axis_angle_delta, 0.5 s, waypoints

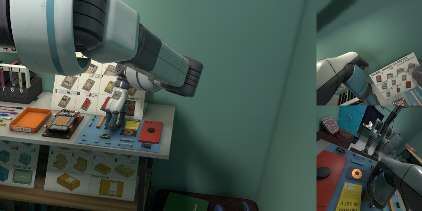R 625 -226 2, 1 0 -100, -92 39 -1, 7, tips 24 38 133, 26 78 136, 8 54 93. L 726 -4 509, 0 0 -100, -100 0 0, 119, tips 22 14 152, 30 -130 154, 6 -130 154. Camera -634 -375 707, 91 -1 -42, 2 -100 7

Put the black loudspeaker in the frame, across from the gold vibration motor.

right position: 0.0 0.0 0.0; rotation: 0.40 0.63 -0.67 0.5; gripper: 0.0; thumb: 0.0 0.6 0.0; index: 0.1 -0.9 0.0; middle: 0.0 0.0 0.0
left position: 0.0 0.0 0.0; rotation: 0.78 -0.47 0.41 0.3
